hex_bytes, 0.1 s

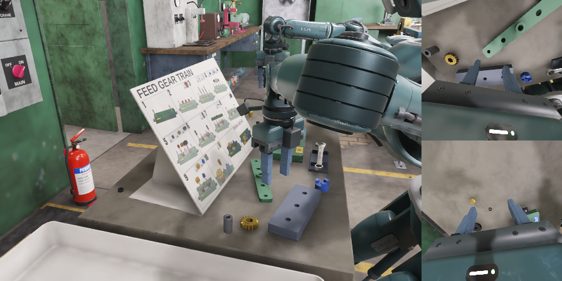R 216 287 1182, 0 100 0, 89 0 -45, 68. L 134 346 624, 0 100 0, 78 0 63, 48. Base. Camera 1274, -1 39 92, 100 2 0

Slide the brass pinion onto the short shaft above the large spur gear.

80080080080080080060F7D76D581B8027FD7048FD800800800
